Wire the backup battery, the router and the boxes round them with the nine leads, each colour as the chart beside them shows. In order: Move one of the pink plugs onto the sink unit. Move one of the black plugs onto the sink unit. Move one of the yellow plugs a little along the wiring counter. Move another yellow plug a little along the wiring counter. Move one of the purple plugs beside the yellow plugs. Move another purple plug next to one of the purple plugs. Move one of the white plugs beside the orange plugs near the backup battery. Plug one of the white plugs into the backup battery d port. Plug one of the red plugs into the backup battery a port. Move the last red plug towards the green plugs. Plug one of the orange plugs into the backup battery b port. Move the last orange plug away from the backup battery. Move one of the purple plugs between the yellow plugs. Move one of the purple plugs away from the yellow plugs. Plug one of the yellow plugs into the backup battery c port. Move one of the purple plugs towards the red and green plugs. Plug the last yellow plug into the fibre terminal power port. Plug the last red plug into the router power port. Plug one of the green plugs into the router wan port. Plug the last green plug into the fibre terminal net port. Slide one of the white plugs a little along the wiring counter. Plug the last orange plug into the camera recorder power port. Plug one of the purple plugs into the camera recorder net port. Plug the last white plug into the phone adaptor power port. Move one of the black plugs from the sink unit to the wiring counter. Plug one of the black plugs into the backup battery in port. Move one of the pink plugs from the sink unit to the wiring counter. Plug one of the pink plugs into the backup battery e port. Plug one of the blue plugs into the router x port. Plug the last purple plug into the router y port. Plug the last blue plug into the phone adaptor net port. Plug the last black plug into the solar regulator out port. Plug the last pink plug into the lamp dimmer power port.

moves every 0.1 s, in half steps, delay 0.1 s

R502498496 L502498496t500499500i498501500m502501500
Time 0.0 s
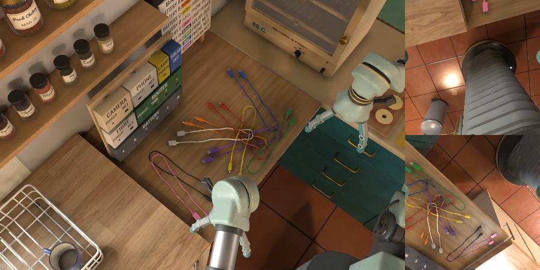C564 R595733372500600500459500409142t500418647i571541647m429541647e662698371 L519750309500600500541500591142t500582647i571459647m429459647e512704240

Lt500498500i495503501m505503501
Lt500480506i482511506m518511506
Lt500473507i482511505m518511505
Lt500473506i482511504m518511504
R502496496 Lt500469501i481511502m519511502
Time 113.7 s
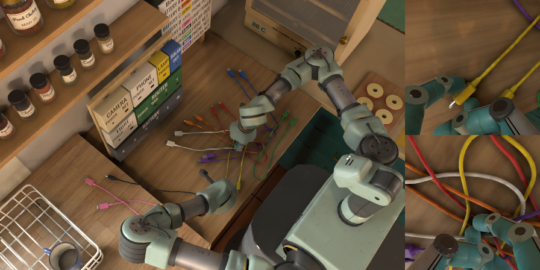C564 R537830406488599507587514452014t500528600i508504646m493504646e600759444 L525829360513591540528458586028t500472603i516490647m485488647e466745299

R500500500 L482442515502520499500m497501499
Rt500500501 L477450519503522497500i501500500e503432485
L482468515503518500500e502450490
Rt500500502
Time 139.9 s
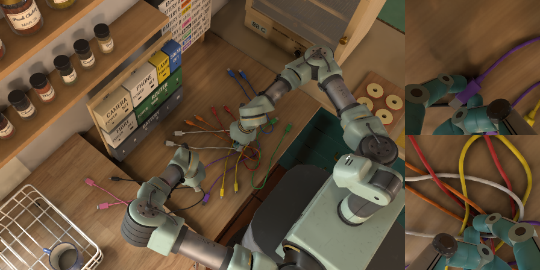C564 R537830406488599507587514452014t500528600i508505646m492504646e599759443 L500830369515598514571480567021t500472602i516493647m490497645e470734306

Li500499499m505501497
Rt500501502 Li508495499m493495499
hold
Lt500500501i507495498
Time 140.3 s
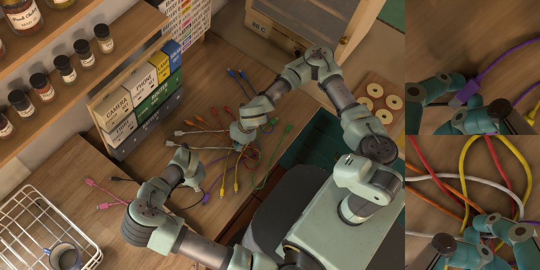C564 R537830406488599507587514452015t500528602i508505646m492504646e599759443 L500830370515598514571480567027t500472600i520491646m487495644e470734306

Rt500500499 Lt500500502i507495500m491495500
Rt500499498 Lt500500502i504496501m493496501
Li498500502m496497501
Li492503502
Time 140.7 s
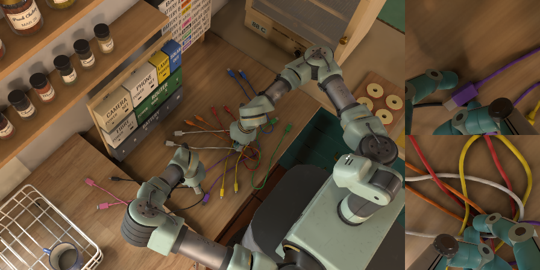C564 R537830406488599507587514452015t500528600i508505646m492504646e599759443 L501830370515598514571479567037t500472602i525488645m479491645e470734306

hold
Rt500500501 Li492503501
Li492503501
Rt500501502 Li496501501
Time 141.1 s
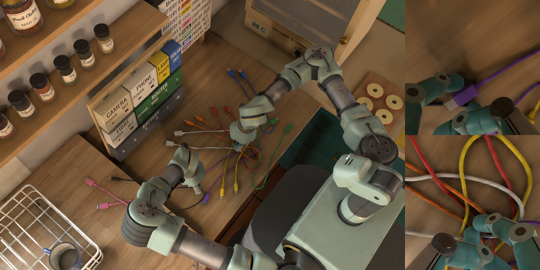C564 R537830406488599507587514452014t500528601i508505646m492504646e599759443 L500830370515598514571480567031t500472602i516492647m479490645e470734306

Li500499500
Li506496499
Rt500500498 Li508496499m500500501
Rt500499498 Li508496498
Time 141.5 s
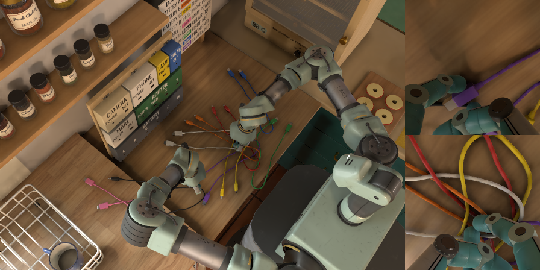C564 R537830406488599507587514452015t500529602i508505646m492504646e599759443 L501830370515598514571480567032t500472602i518491646m479490645e470734306

R500498500 L502496499i508496499m500500501
R500490500 L502488499i505498500
R497478500 L502476499i500500501m500499501
R493458501503496503500 L500458497502496499500i496501501
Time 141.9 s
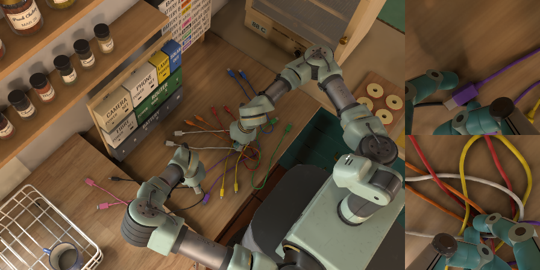C564 R537829406488599507587514452015t500528600i508505647m492504647e599758444 L500829370515598514571480567036t500472602i525488646m479490646e470733306

R483442501504492507500t500501501 L499446496503488497500m501499501
R467436507506484513500t500501502 L496442493505478496500
R448438512508476519500 L494448490506468495500
R432448518511468525500 L491454489508460494500
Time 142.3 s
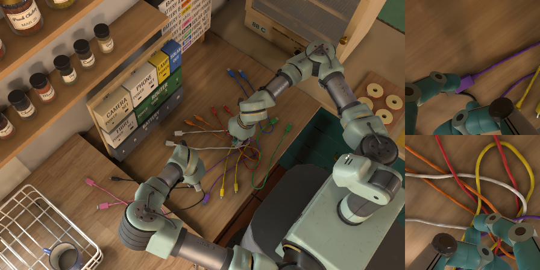C564 R533820407482598508589520458016t500528602i509505647m492505647e599753444 L500821369515597517564477573034t500472602i520489646m480489647e469729301

R420456523510464528500t500500498 L488460489510456494500
R414468525510464531500t500499498 L487462490512452493500
R413474526509464532500 L484464490513452494500
R414486528509464532500 L484466490513452494500
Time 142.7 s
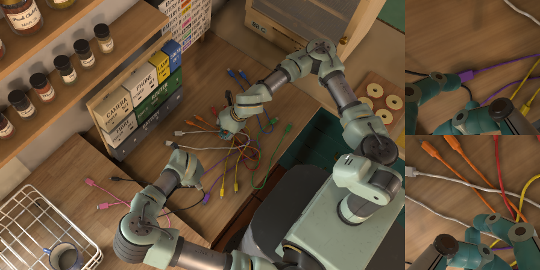C564 R519815411465593508591536478016t500528600i509505647m492505647e598752444 L498815368513595527543470585033t500472602i520489646m480489647e467727293

R412494529506462532500 L484466490512452495500
R414506528504462533500t500500501 L481468490512452495500
R417518528501462533500 L479468491513452497500e496490464
R426530523501466533500t500501502 L478470490514452498500
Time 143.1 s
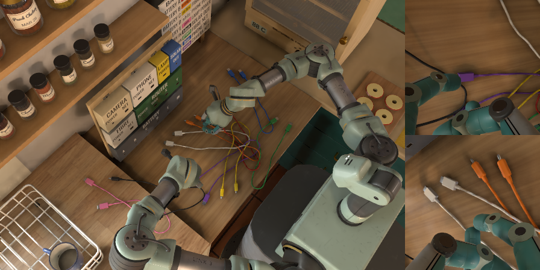C564 R504815416448586501586552497015t500528601i509505647m492505647e599757443 L494810367507593536518463591033t500472602i520489646m480489647e466726286

R440538519499470530500 L477470491514452498500
R458536512499476524500 L477470491513450500500
R477528506499484517500t500500498 L475472492513450500500
R490516503 L476472494513452503500
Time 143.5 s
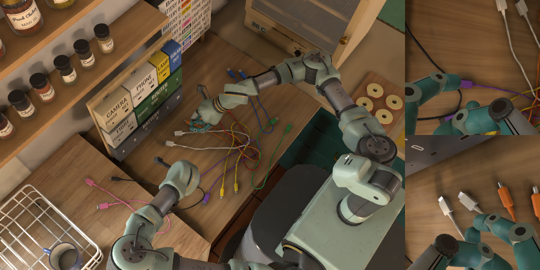C564 R495820418438578492577563509016t500528602i509505647m492505647e599765442 L490805366497590543493457590033t500472602i520489646m480489647e465725281

Rt500499498 L475474495514452504500
L476474494514452504500
R502498499 L474474493514452504500
Rt500500501 L474474493512452505500e502494506
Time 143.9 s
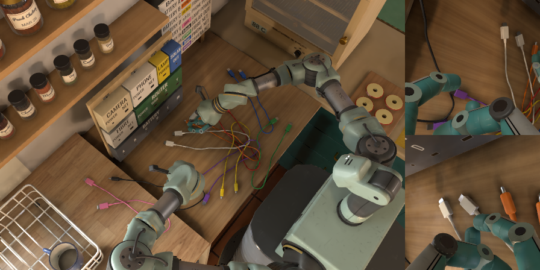C564 R495822418436577491576564510015t500528600i509505647m492505647e600767442 L485801365483587547471450582033t500472602i520489646m480489647e465725279

L474474493512452505500e503490510
Rt500501502 L475476495511452507500
L475476495512452508500
L476476497511452509500
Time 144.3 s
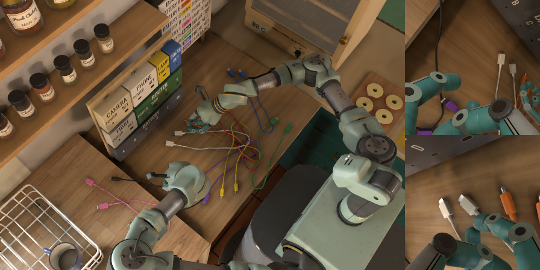C564 R495822418436577491576564510016t500528602i509505647m492505647e600767442 L480798364468583546453444568033t500472602i520489646m480489647e466724281

Rt500500499 L478474495511452509500
Rt500499498 L478474495509454511500
L481476495508458509500
L486480496506466508500
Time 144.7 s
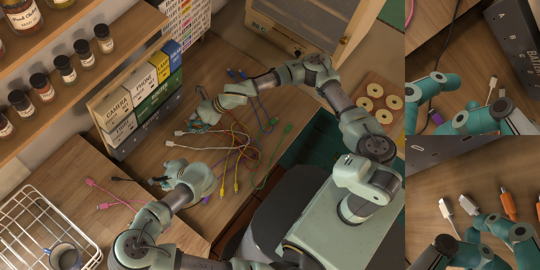C564 R495822418436577491576564510016t500528600i509505647m492505647e600767442 L476794364453578541440438551033t500472602i520489646m480489647e467721286

L492486496504476505500
Rt500500501 L495490497503486503500
hold
Rt500501502 L500496497
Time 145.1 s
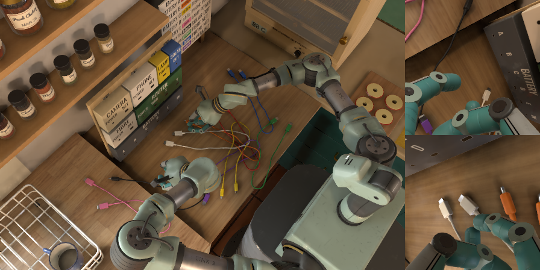C564 R495822418436577491576564510016t500528601i509505647m492505647e600767442 L474792363447577537437436543033t500472602i520489646m480489647e468720289

hold
hold
Rt500500498i503502500m497502500
Rt500499498
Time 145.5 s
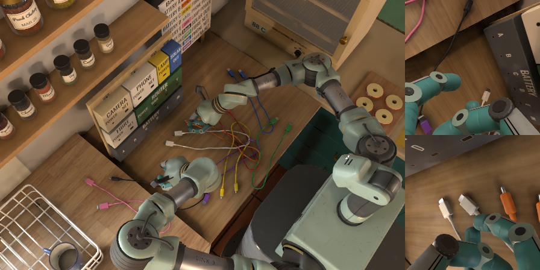C564 R495822418436577491576564510017t500529602i509505647m491505647e600767442 L474792363447577536437436543033t500472602i520489646m480489647e468720289

hold
Rm498501500
hold
Rt500500501
hold
Rt500501502
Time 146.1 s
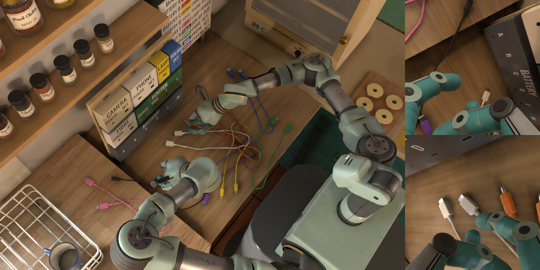C564 R495822418436577491576564510020t500528601i512507647m488507647e600767442 L474792363447577537437436543033t500472602i520489646m480489647e468720289

hold
hold
R493506495502500493500
R486514493504500486500t500499498
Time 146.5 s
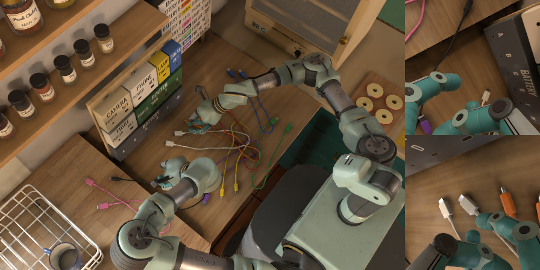C564 R495822418436577491576564510021t500528602i512507647m488507647e599767442 L474792363447577536437436543033t500472602i520489646m480489647e468720289

R475526489505502478500t500499497
R471534488504504473500
R475538489502504477500t500500499
R482532491
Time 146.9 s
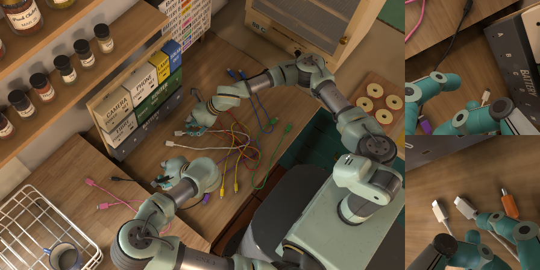C564 R491826417446584493583555510020t500528600i512507647m488507647e589765439 L474792363447577536437436543033t500472602i520489646m480489647e468720289

R491524495t500500501
R492514496t500500502
hold
Rt500501502i501501501
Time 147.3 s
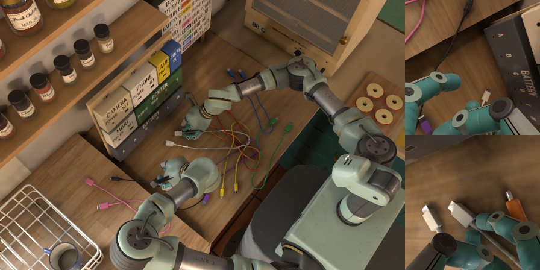C564 R489830417449586494585551510020t500528601i511506646m489506646e586766437 L474792363447577537437436543033t500472602i520489646m480489647e468720289

Ri502502501m499501501
Rt500500498i503502502m498502502
Ri504503502m498503502
Ri505504503m497504503
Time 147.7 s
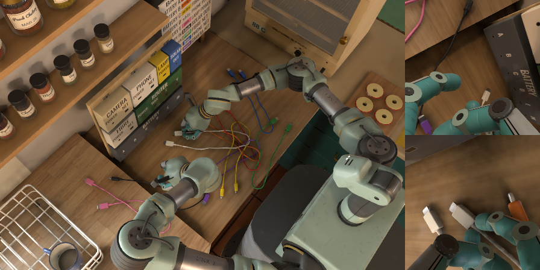C564 R489830417449586494585551510020t500528601i511506646m489506646e586766437 L474792363447577537437436543033t500472602i520489646m480489647e468720289

Ri487493493m513494493
Rm513493493
Rt500500501
Ri490498495m510498495
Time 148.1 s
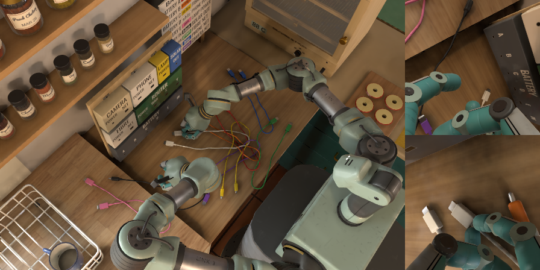C564 R488831417449586494585551510013t500528600i507502644m493502644e586767437 L474792363447577536437436543033t500472602i520489646m480489647e468720289

Rt500500502
Rt500500502
hold
Rt500500498
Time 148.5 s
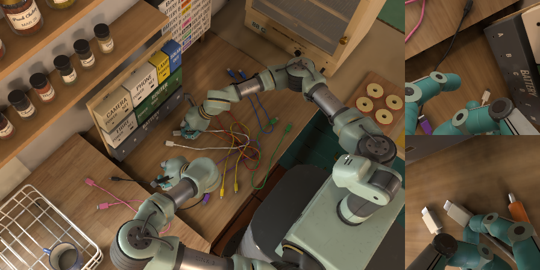C564 R488831417449586494585551510012t500528602i507502644m494502644e586767437 L474792363447577537437436543033t500472602i520489646m480489647e468720289

hold
hold
hold
hold
Rt500500501i507504500m493504500
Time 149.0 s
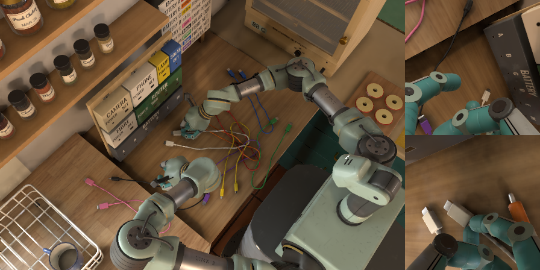C564 R488831417449586494585551510012t500528600i507502644m494502644e586767437 L474792363447577537437436543033t500472602i520489646m480489647e468720289

hold
Rt500500502
Rt500500502i508504500m492504500
Ri508505502m492505502
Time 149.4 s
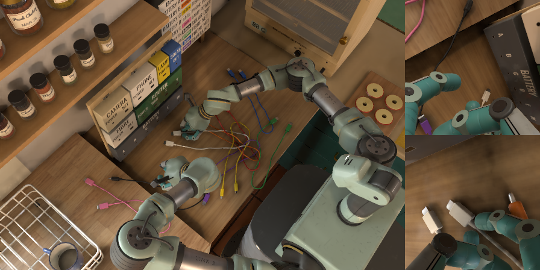C564 R488831417449586494585551510022t500528602i513505644m487506644e586767437 L474792363447577537437436543033t500472602i520489646m480489647e468720289

Rt500500498i505505502m494505502
Ri505506504m495505503
Ri505507504m495506504
Ri505508504m496506504
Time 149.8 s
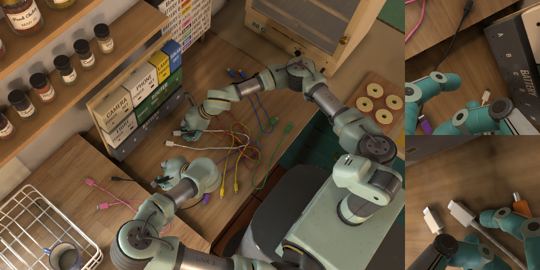C564 R488830416449586494585552510029t500528600i517509645m483509645e586766437 L474792363447577537437436543033t500472602i520489646m480489647e468720289

Ri506509504m495507504
Rt500500501i507509504m494507504
hold
Rt500500502i508507503m493506503
